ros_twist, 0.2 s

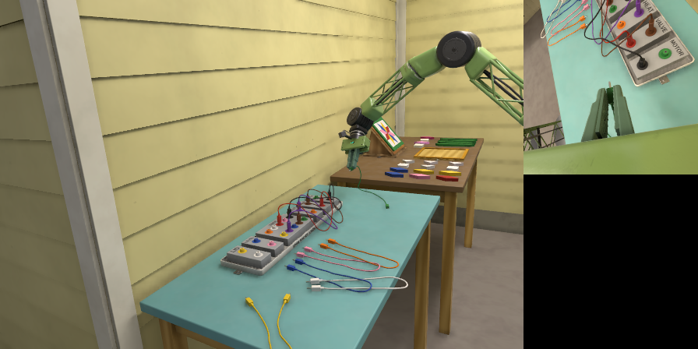R 919 55 981, -6 67 -74, 96 -16 -21, 11. Base. Camera 358 1531 1400, 55 -80 -26, -83 -54 -8

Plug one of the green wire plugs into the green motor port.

twist: {linear: {x: 0.117, y: 0.060, z: 0.002}, angular: {x: -0.85, y: 0.21, z: 0.47}}
gripper: {position: 0.000}
cmd_vel: {linear: {x: 0.000, y: 0.000}, angular: {z: 0.00}}
